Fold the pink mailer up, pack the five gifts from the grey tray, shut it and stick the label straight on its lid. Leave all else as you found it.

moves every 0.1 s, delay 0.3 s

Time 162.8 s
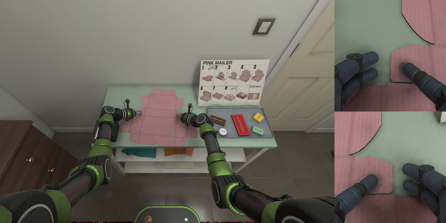C555 R532716396501574567600503495030t500476646i512523647m488523646e555653273 L448716404511574566599496488029t500524646i512477647m488478646e439646288 E500554

Lm500499501
Lm500498501
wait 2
R500504493 L502504493
R501502488m500501502 L502502489m500497502
R502501485 L503501485
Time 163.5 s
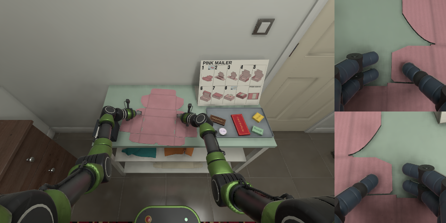C554 R532717398501574568600503495030t500476646i512523647m488523646e555652276 L448717405511574567599497488029t500524646i512477647m488478646e439645290 E500554

R504502484 L504501481500499499500m500497502
R507502481m500503501 L507502475
R510502476499498501500 L511502468500498499500
R513502469499497501500 L514503460499497499500m500499500
R515502465500496501500 L516503454499496499500
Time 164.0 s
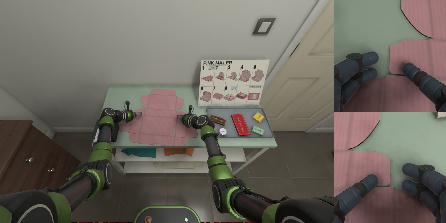C555 R533716393501574567600503495029t500476646i512523647m488521647e555654270 L449716400511574566599497488030t500524646i512477647m488476647e440648284 E500554

R517502462500497500500m500503501 L517503451499496500500
R517503462500497500500 L517503450500496500500m500501500
R516503465499497500500 L515503454500497500500m500501500
R513503469499497500500 L514502459500497499500m500501499
R510503476m500502500 L511502469m500501499
